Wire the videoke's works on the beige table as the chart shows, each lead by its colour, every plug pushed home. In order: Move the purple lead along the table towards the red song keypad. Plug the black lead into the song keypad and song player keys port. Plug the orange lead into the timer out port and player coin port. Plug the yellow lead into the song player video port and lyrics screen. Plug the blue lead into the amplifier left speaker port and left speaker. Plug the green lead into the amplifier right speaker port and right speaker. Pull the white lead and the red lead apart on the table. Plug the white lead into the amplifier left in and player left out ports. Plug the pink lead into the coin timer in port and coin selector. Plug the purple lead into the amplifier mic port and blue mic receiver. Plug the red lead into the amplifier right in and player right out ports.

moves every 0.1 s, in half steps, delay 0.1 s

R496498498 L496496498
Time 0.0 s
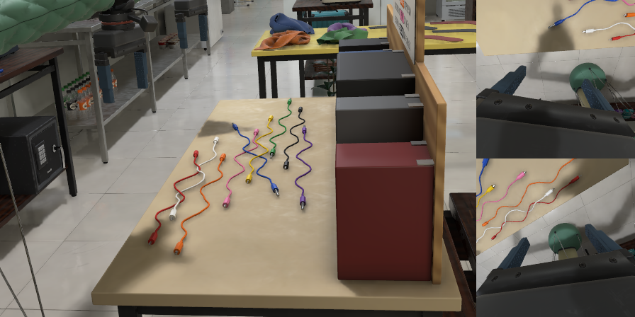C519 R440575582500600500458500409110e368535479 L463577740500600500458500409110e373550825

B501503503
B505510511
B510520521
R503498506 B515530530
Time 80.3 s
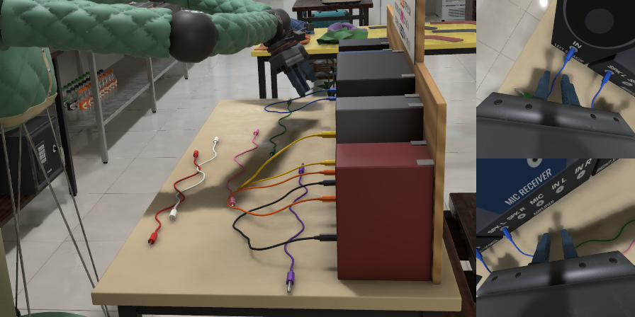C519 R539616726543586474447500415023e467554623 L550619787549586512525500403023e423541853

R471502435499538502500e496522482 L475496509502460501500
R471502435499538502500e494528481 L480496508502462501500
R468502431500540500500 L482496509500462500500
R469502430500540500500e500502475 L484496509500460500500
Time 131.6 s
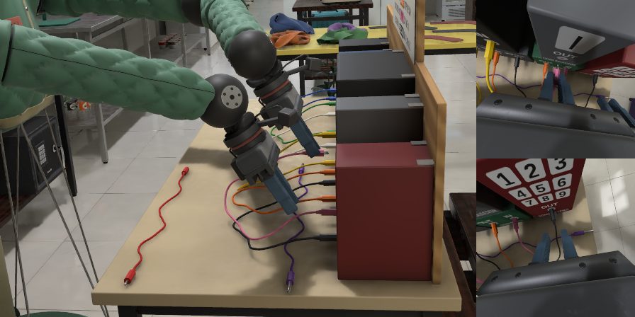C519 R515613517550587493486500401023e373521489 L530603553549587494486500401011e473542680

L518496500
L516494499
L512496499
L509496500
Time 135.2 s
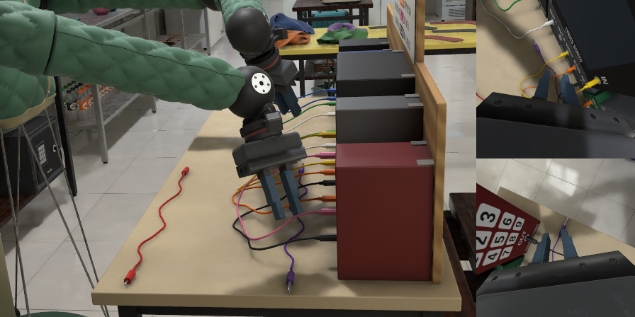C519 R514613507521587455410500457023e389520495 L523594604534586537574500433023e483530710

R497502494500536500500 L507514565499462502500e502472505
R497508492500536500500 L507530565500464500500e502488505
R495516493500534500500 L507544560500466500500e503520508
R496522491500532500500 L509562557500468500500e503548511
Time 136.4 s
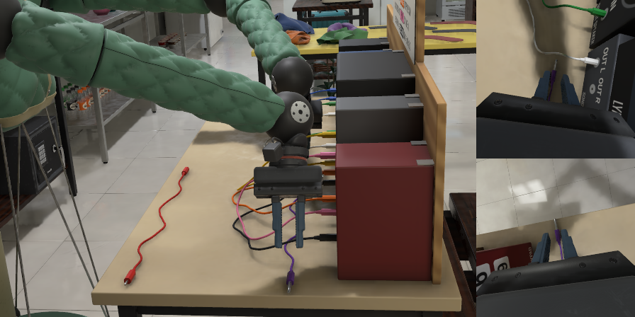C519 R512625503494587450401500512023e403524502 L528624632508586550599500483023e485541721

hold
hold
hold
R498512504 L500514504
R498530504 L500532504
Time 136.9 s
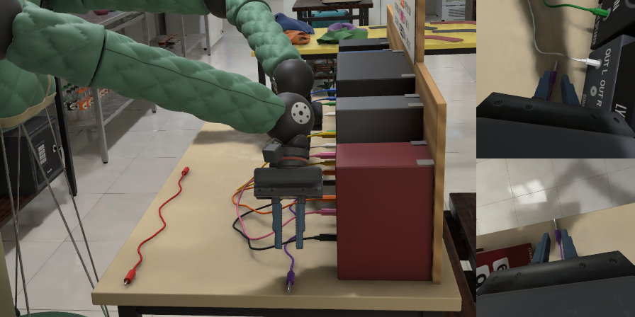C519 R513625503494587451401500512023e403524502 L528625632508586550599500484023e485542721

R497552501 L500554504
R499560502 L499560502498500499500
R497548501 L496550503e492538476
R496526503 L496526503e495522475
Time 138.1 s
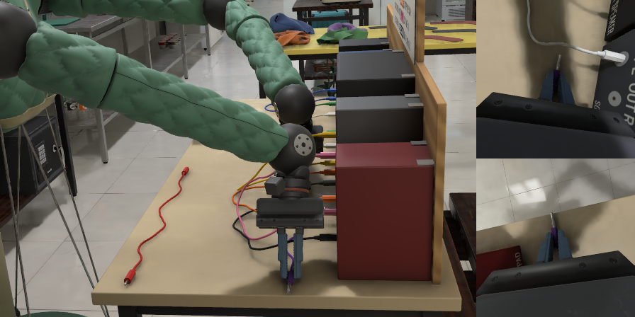C519 R513639503493587451401500513011e406530504 L529639633508586550599500484011e484549720

hold
R485488508498498499500 L485490485
R467480512 L466480471
R435470520500496500500 L435470473500504500500
R410462525502494501500 L414464491500506500500e502490501
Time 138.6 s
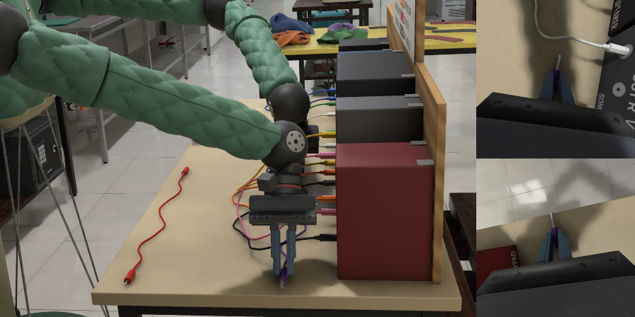C519 R508637504494586450401500512011e404529502 L524637629508587549599500484011e484549718

R394458530500490500500e429484463 L402460505500508500500e504484514
R395456533500488500500e427484466 L401456509500512500500e503486515
R398454534499484502500e426488468 L401454511501516503500e503486511
R402450536501480503500e419498469 L402450509501520503500e503478511
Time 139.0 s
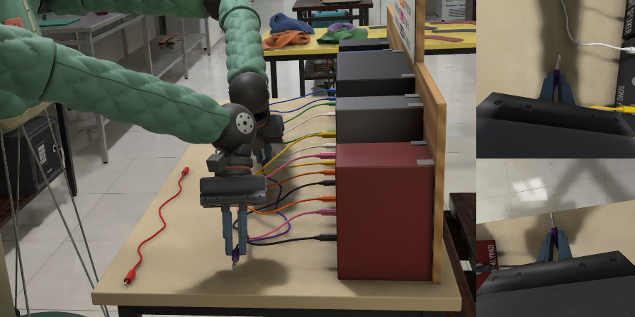C519 R488629510499587450400501504011e386525494 L504629629513587548597499476011e485544723

R405446538501476503500e410516468 L406444507500522500500e504464502
R407440539499474502500e404520472 L406440507500526500500e500434491
R411436541500472500500e410512477 L406436507502528501500e499422486
R418436545500472500500e420504485 L411438510501528503500e499442488
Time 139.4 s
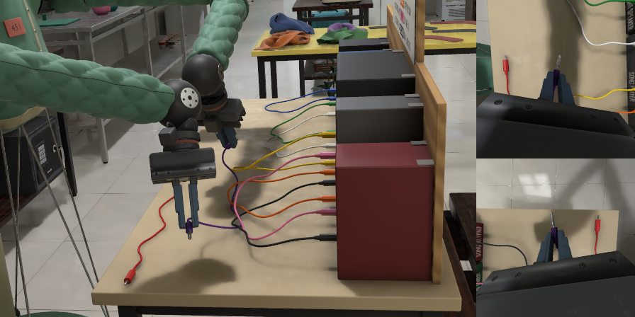C519 R467616519508587451401500484011e359527485 L483616630522586545590499457011e486530725

R431444554499472502500 L426444515499528502500
R446452564499472502500 L444452525499528502500
R471458575499474502500 L468460535500524500500
R494468585500478500500 L486470544502522501500
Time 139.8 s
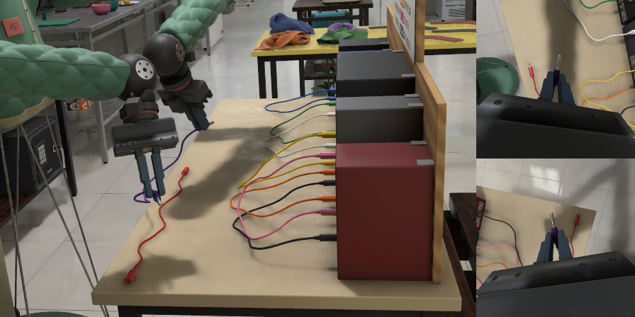C519 R456607529517586453406500467011e349527484 L471607634529587540582499442011e486524728

R518476595500480500500e572482513 L510480553502522501500
R531482604500480500500e596474519 L526486561500522500500e499480563
R540484609500480500500e610472527 L535490566500520500500e498480569
R544486614502480501500e616474532 L537488567500518500500e496480572
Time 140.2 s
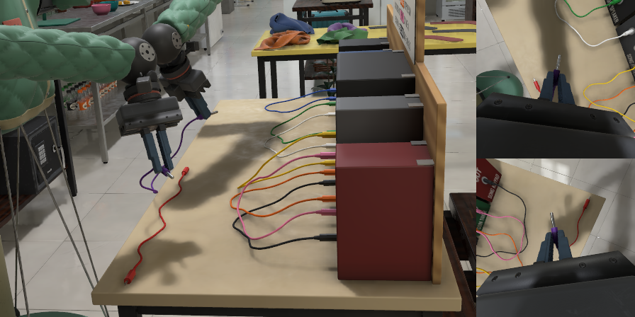C519 R460603549523586455411500454011e360524486 L474604644535587536572500430011e486519739

R542488613502480501500e617478539 L537492567500518500500e493488573
R544486614500480500500e617480544 L537490567500520500500e490488579
R544486609500480500500e613480548 L536488564500520500500e488488578
R545486612500480500500e612482554 L537492567500520500500e486490578
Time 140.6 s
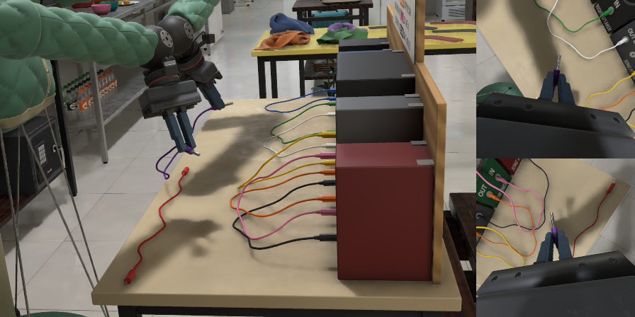C519 R470601571529586459419500442011e383518493 L483602657539587531561500421011e484514755

R544486614501480498500e609484560 L539492568500520500500e482490581
R542488613501480498500e602488563 L537492567500518500500e481498583
R543486611500480500500e600488567 L536488564500518500500e479514586
R543486611500480500500e597490569 L535492566500520500500
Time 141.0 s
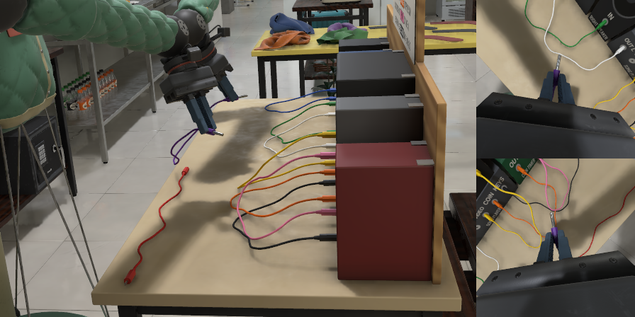C519 R479599594535586464428500431011e405514504 L491601671543587525550500413011e480511773

R543486611500480500500e592492574 L537492567500520500500
R543486611500480500500e589494579 L538490565499520497500
R544486614500480500500e585494579 L538490565499520497500
R542486613501480498500e577498577 L536492564500520500500
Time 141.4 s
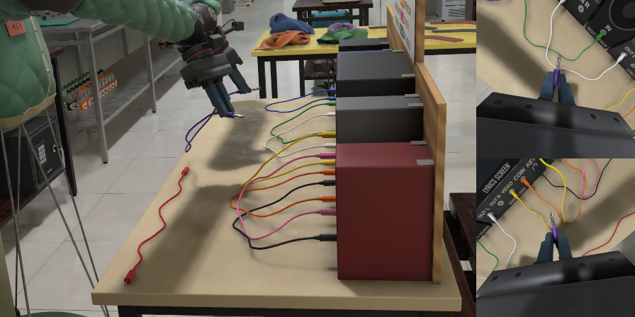C519 R489597616539587468438499421011e424511519 L499600684547586518537500407011e474511791

R542488613501480498500e577500586 L537490567500520500500
R543488611500480500500e571498585 L538490565500518500500
R543486611502480501500 L536492564500518500500
R543486611503478499500 L536492564500520500500
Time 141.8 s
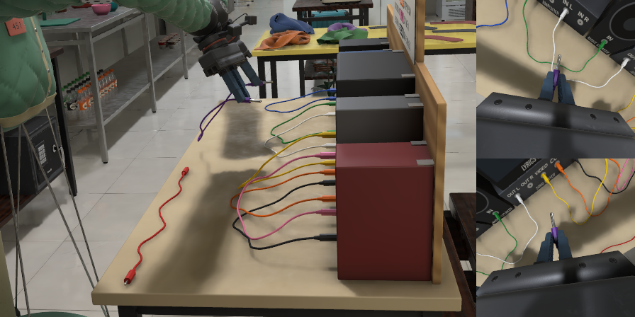C519 R498595640543587474450499413011e439509536 L507599698549587512524500403011e466510807

R542486608501480498500 L537488563500520500500e456504565
R541486610501480498500 L537490563500520500500e457504561
R541486610501480498500 L535490562500520500500e457508556
R542490604500480500500 L536496560500520500500e459510548
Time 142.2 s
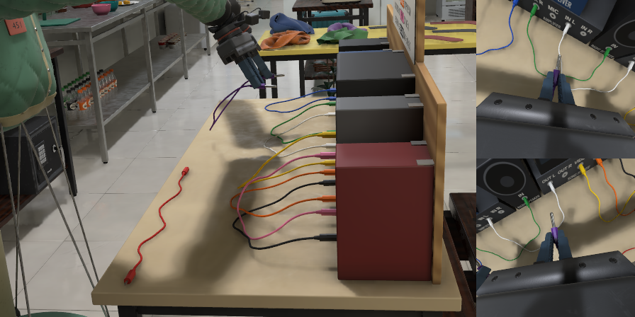C519 R508593662546587481463500407011e450509554 L515598711549587505510500400011e456511822

R547492595500482500500 L541502555501518498500e466510539
R551496583501482498500 L545512547501516498500
R553506567501484498500 L549528535500514500500
R559516551503486499500 L556546527500512500500
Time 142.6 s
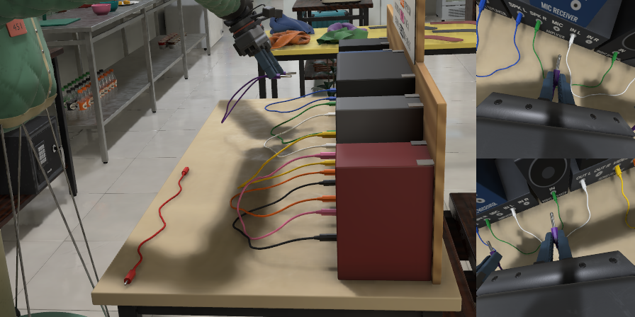C519 R518592682548587487475499403011e458510570 L524600722550587499497500400011e447513832

R565522535503490499500 L562564519498510499500e519532485
R568526520501492498500 L567576510501508498500e533534472
R569530511500492500500 L567580506501508498500e540538462
R565530510500492500500 L563578504500506500500e542542459
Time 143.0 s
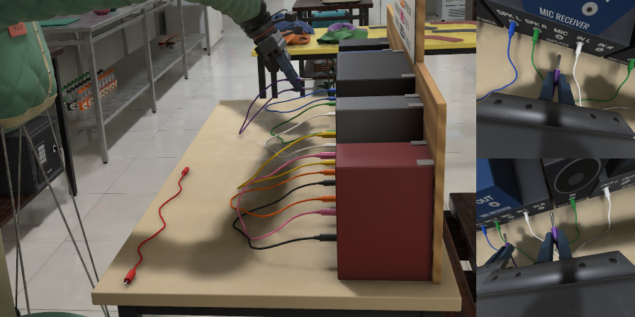C519 R534598690549587491483500402011e463516581 L540616726550587495489500401011e451520829

R552524505 L551564502498506499500e536534462
R537516504501496498500 L536544501e527524471
R518508500 L519522499e517520480
R507500499e505512516 L507508499
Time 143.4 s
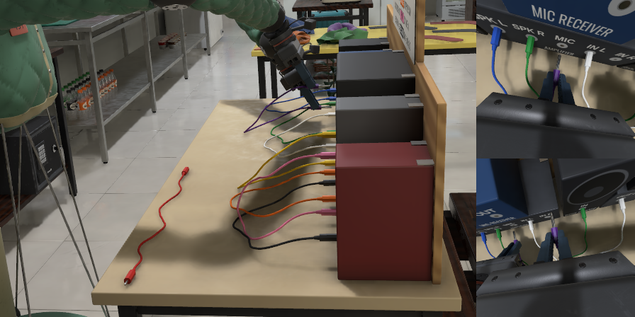C519 R543603691549587493486500401011e464520584 L549627727550587493487499401011e455524825

Re504508514 L501500498
R501492498
hold
hold
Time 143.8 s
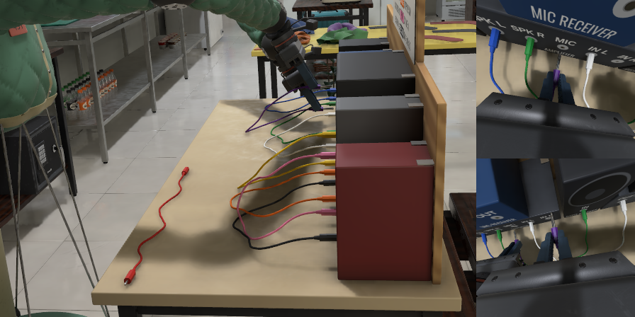C519 R543603691549587493486500401011e464519584 L549628727550586493487499401011e456524824

hold
hold
R496496495 L497496496
R497498494 L497496494
hold
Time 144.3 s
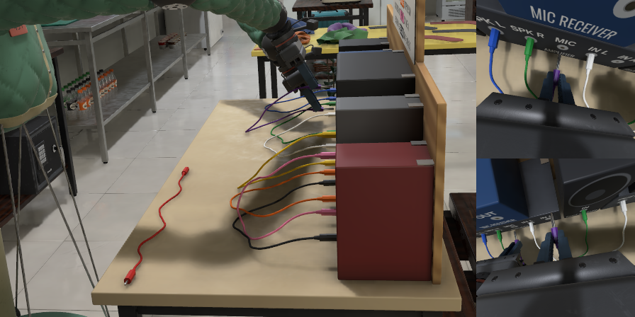C519 R544603691549587493486500401011e464519584 L549628727550586493487499401011e456524824

hold
R496496498
hold
L501496498502502501500
L510496498
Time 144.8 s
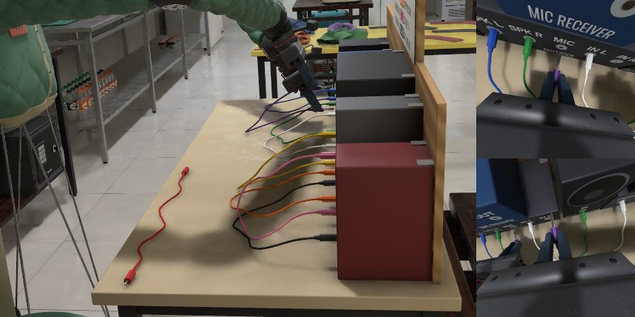C519 R543603690549587493486500401011e464519584 L549628726550586493487499401011e456524824

L517496498501502503500
L518496496
L519496494
L521496495
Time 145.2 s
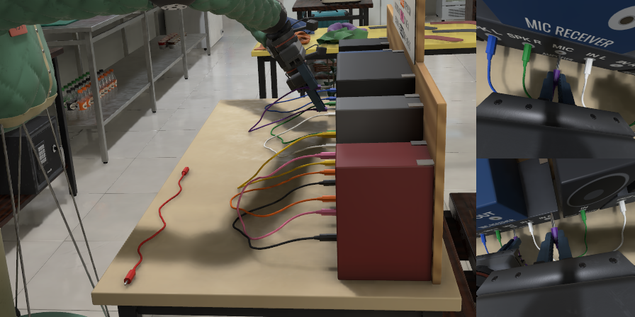C519 R543603690549587493486500401011e464519584 L552628726548587493485500401011e457524822

L520496497
L518496496
L518496496
L518498496501500498500
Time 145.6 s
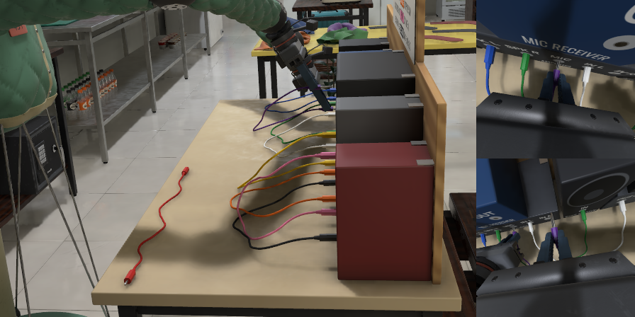C519 R543603690549587493486500401011e464519584 L557627726548588493485500401011e459524819

L515498497
L518498496
L520496497
L520496497
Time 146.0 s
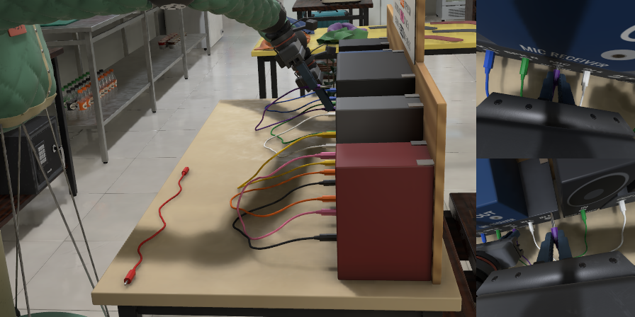C519 R543603690549587493486500401011e464519584 L559628725548588493485500401011e460525818

L515496497
hold
hold
hold
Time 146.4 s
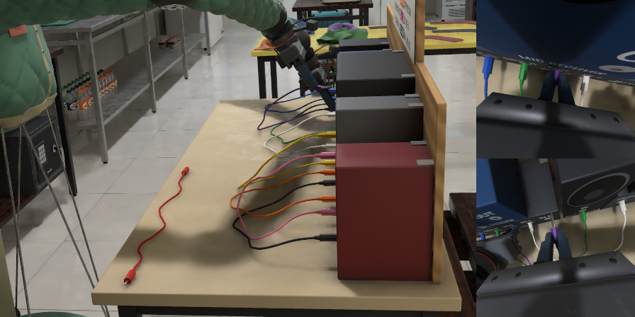C519 R543603690549587493486500401011e464519584 L560628725548588493485500401011e461525817

hold
L501496498
L498496499499500497512
L496496498
hold
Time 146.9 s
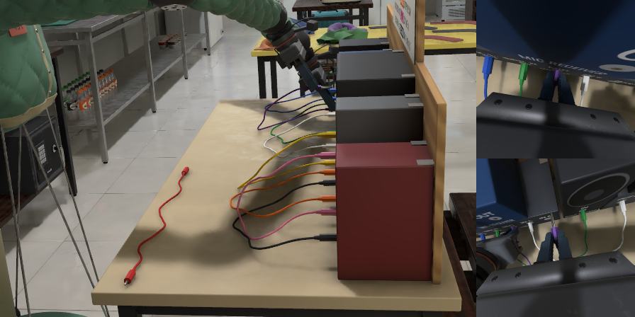C519 R544603690549587493486500401011e464519584 L560628725548587493485500401023e461525818

hold
L494490499
L487478500
L481464501501500498500e500490500
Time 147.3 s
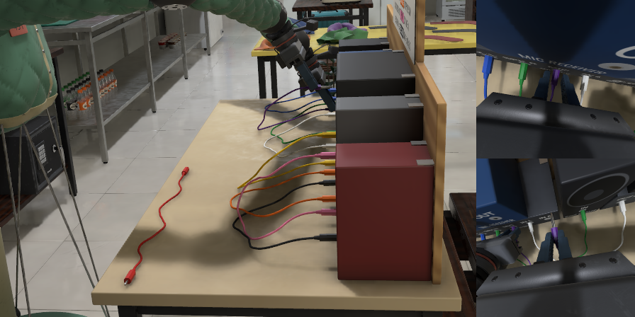C519 R543603690549587493486500401011e464519584 L559626725549587493485500401023e460524819

R499496502 L479464505e495486504
R500496509 L481470510501500498500
R501500528 L483478532
R506494548 L484474555
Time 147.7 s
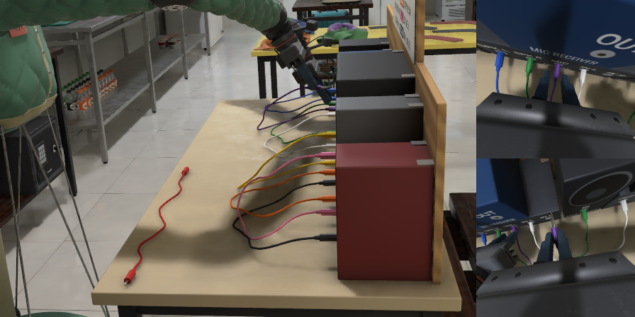C519 R544603693549587493486500401011e465519586 L556620728550587493485501401023e456521823

R506498571500498500500 L479476579e459498548
R508496583 L476472592e452496552
R509496586500498500500 L476470593e446498555
R510498580 L476474589e450502548
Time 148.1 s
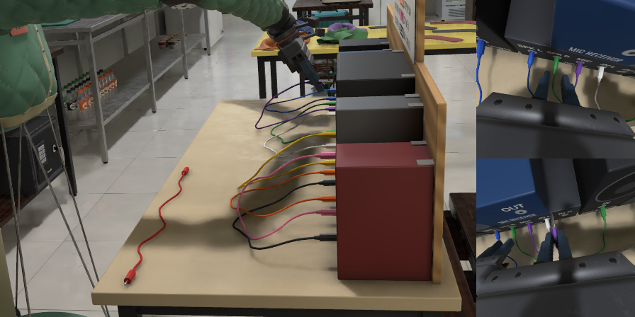C519 R546603707549587493487500401011e467520597 L553616744550586493485500401023e448520833

R507498560502498501500 L481478567e461502536
R506496540 L486482544e479502518
R509496516 L491490520
R514494503
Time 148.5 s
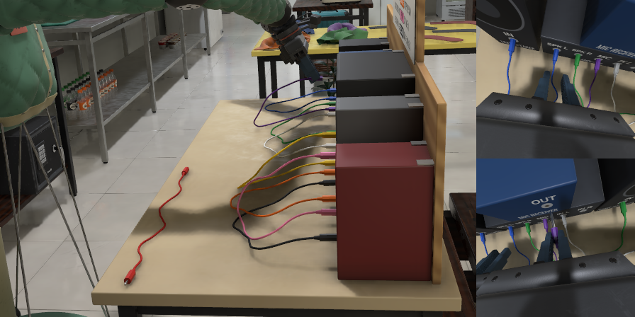C519 R548603718548587494487500401011e468522609 L550613756550587493485500401023e437520842

R518496496
R518496496
R520496497
R521496495
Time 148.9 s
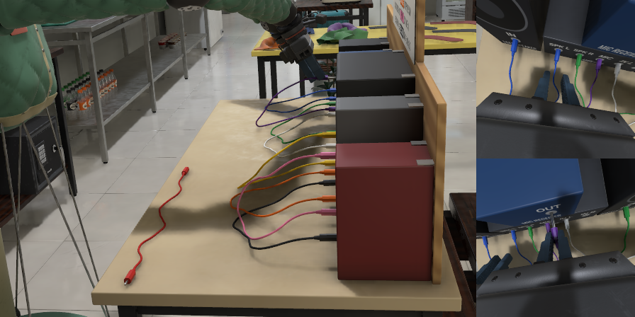C519 R552603718548587494488500401011e469523611 L550613757549587493485501401023e436519843

R523498494
R518498496
R518498496
R513498498
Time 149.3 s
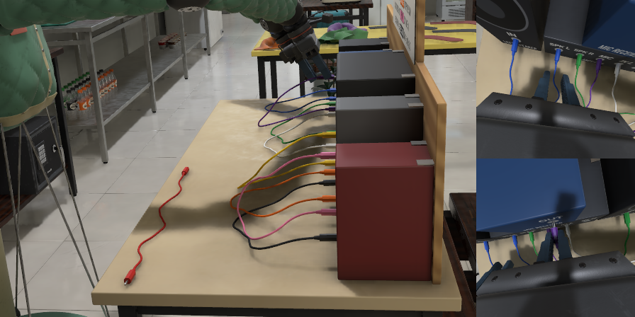C519 R556603718548588494487500401011e469524613 L549613757550587493485500401023e436519843

R515498497
R519498494
R523498494
R519498494
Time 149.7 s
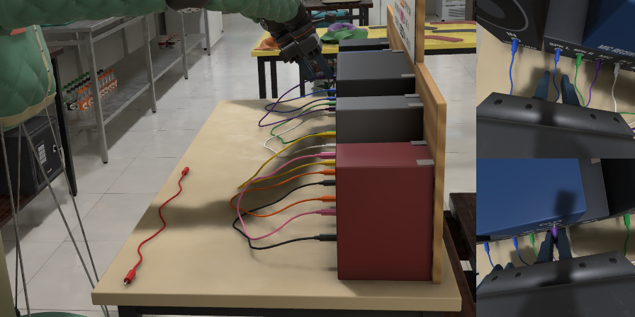C519 R558603717548588494487500401011e469525614 L549613757550587493485500401023e437520843

R511498497
hold
hold
hold
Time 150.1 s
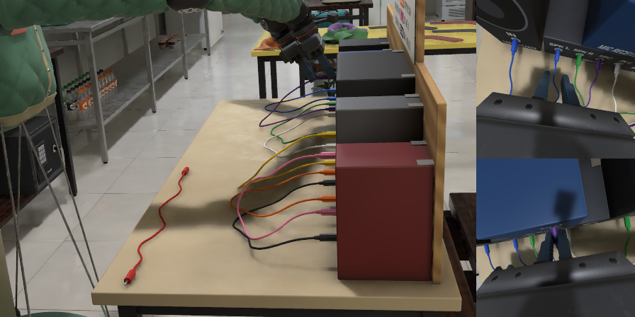C519 R559603717547588494487500401011e469525614 L549613757550587493485500401023e437520843

hold
hold
R502498496
R496498498499500497512
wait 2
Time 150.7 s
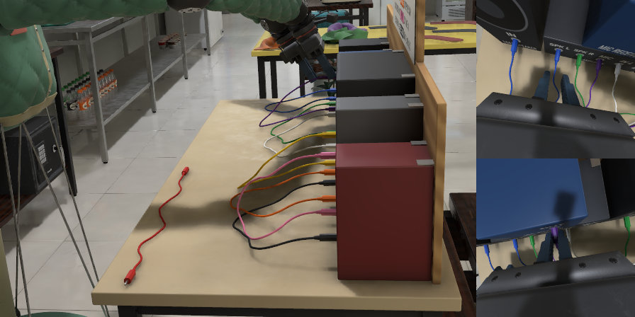C519 R559603717548587493487499401011e469525614 L550613757549587493485500401023e437520843

hold
R492492498 L495492497500498500500
R483474498501500498500 L485480485500496500500
R473458495 L475466471500492500500
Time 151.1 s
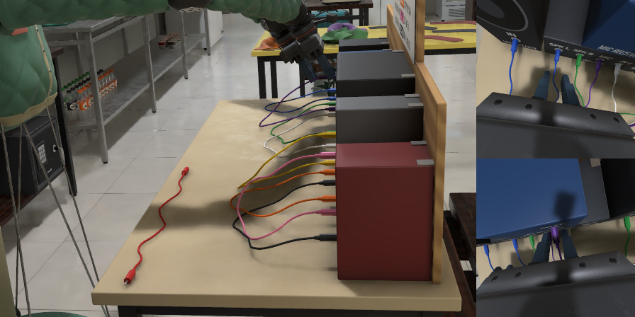C519 R558603717548587493487499401023e469524614 L549612757549587493486500401023e436519843

R461452471501506498500 L466458457500488500500
R453460443501512498500 L459458449500484500500
R450478415501518498500 L458462446500484500500e526488476
R449490399500522500500 L460468447500486500500e527484474
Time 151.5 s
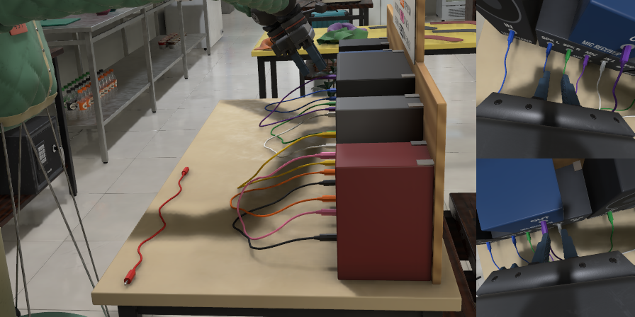C519 R550595710550586491482500402023e468518606 L542605748550587498495500400023e437517842

R451498392500524500500 L463472451500486500500
R450498390499524502500 L462472453500486500500
R449496391499524502500 L459472453500486500500
R449496391499524502500 L459474453502486501500
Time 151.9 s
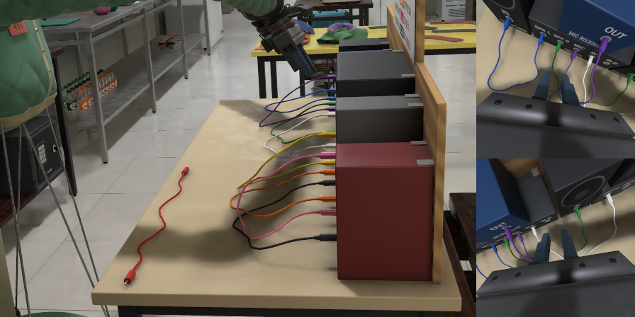C519 R539594686547586482464501407023e463513583 L534599737550586503507500400023e441514838

R446498392500524500500 L460476452502486501500e535486464
R447500391499524502500 L459478449500484500500e537484461
R447498391499524502500 L458482446500484500500
R446498392499524502500 L456486445500484500500
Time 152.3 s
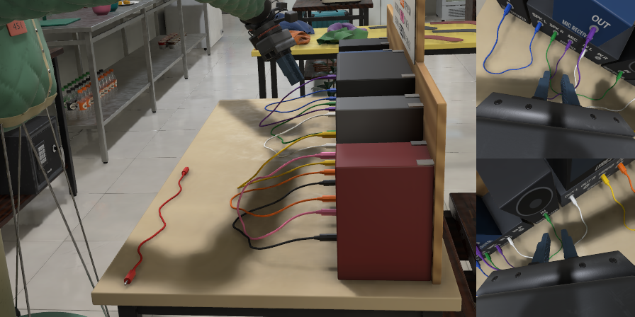C519 R529594664543587475449500414023e457511566 L526595727549586509518500402023e447510832

R442498392500524500500 L455492444500484500500
R441498394500524500500 L453494443500482500500e545496449
R442498392497524501500 L453496443500482500500e547492441
R442498395499524502500 L454496442500482500500e547494441
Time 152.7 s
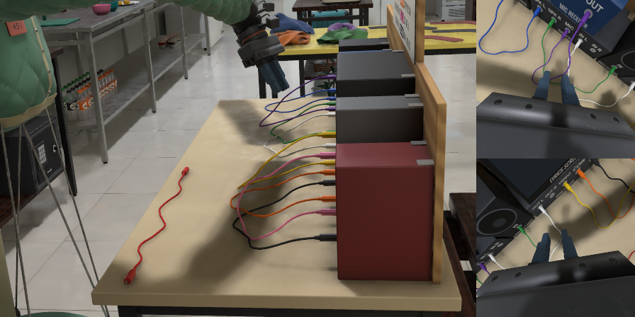C519 R517594642539586468436501423023e448510548 L517594716548586515530500405023e455508823

R442500395499524502500 L454498442502484501500e547498441
R442498395500524500500 L454498442502484501500e547500437
R441498394500524500500 L451498443500482500500e545500431
R441498397499524502500 L453498443500482500500e543500432
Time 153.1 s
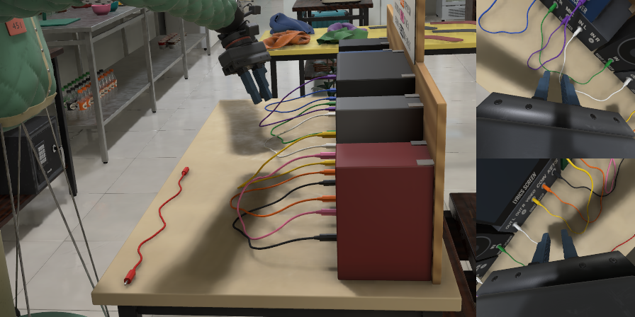C519 R507594624534586463425501433023e439510536 L508594705546586520539500408023e461507814

R441496397499522502500 L453496443500484500500
R441498397500522500500 L454496442500484500500
R441498394500524500500 L452496441500482500500
R441498397499524502500e431508439 L451498443500482500500e538506423
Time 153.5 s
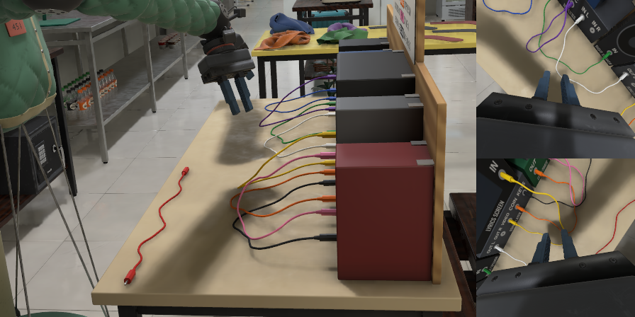C519 R493594600527587458415501448023e421512517 L498594692543586526552500414023e470507797

R441498397499524502500e427508441 L453500443500482500500e537504422
R441496398498524499500e423510441 L453498443500482500500e534506423
R442496399498524499500e421514445 L452498445499482502500e531512424
R441498401499522502500e419516448 L454498446499484502500e528514426
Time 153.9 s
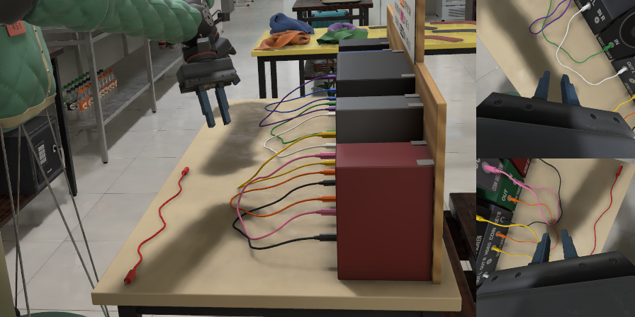C519 R483594581520586454408501461023e407512506 L489594682540586531561500421023e475507786

R443500402499522502500e417518452 L456500447500484500500e527514424
R441502401500522500500e415520455 L454504446500482500500e524520420
R444510405498522499500 L454512446500482500500e524522424
R447520408498522499500 L456520450500484500500e521528423
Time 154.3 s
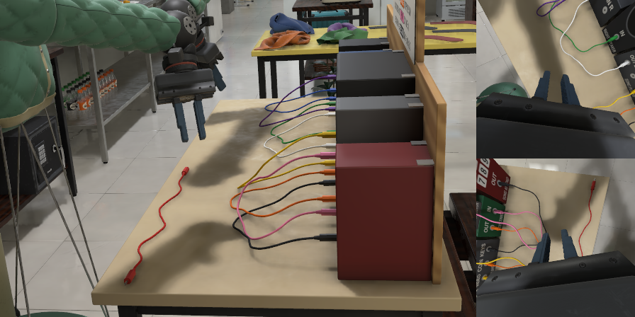C519 R471595560512587452403500476023e387515495 L480595670535587536571500429023e481508770

R447532411499522502500 L459534453500486500500e519536422
R449540412499520502500 L459544453500484500500
R450550415500520500500 L461552454500484500500
R453554418498518499500 L461556454498486499500
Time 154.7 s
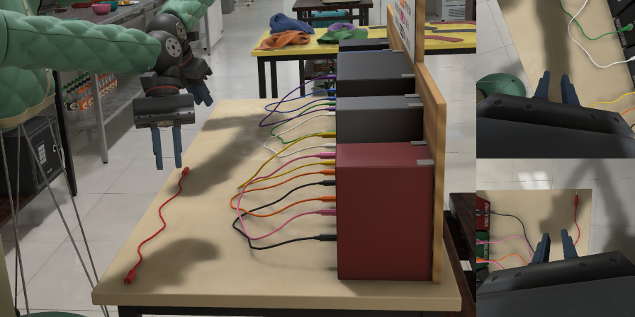C519 R461603542505587450400500491023e370521488 L472603659531586540578501438023e484514755

R452558420500518500500 L460560456498488499500
R454556424500518500500 L463558458500488500500e507554431
R459548436500516500500 L470548466499488502500e504544446
R472532454498510499500e479508498 L477532474500492500500e504544462
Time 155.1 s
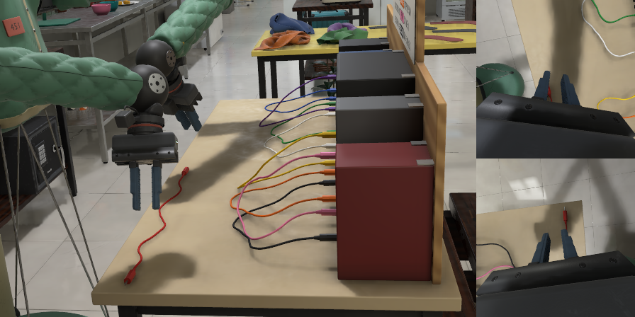C519 R451616523497587450400500505023e352529484 L464616649527586543584501446023e486527739

R478524465498508499500 L480528483498494499500e500574479
R479520466498508499500 L482526483498494499500e496618495
R478524465500508500500 L484528483500494500500e489648503
R479524466500508500500 L484524483500494500500e483638498
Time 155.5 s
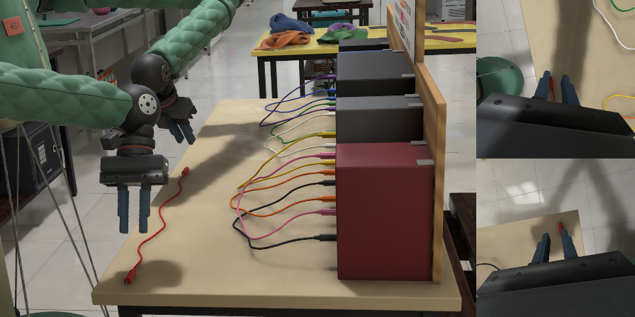C519 R447621517495586450401500510023e348529484 L461621646525587543586500449023e486540738

R484518475500506500500 L486518488e484598496
R490508485 L492508494500498500500e489554494
R496500495500502500500 L496502498e495524493
Le497510492
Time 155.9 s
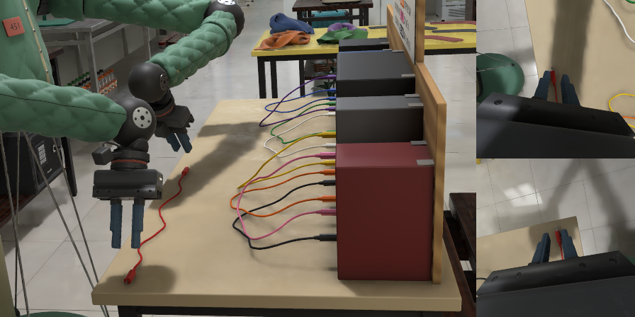C519 R444625512493587450401500514023e344531483 L459625643523587544588501452023e483560738

hold
R498496504
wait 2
R498496504 L496498503
R499496506 L497498505
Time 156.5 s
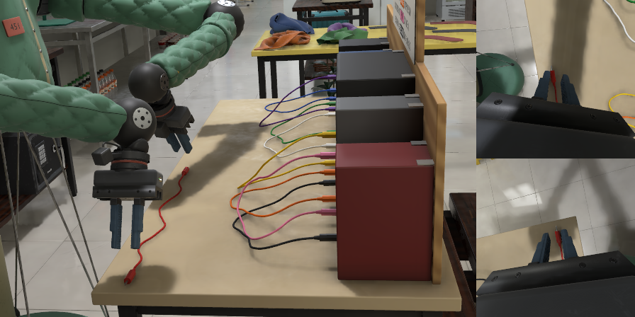C519 R444625512493587450401500514023e344531483 L459625643523587544588501452023e483561738

hold
hold
R499496502
hold
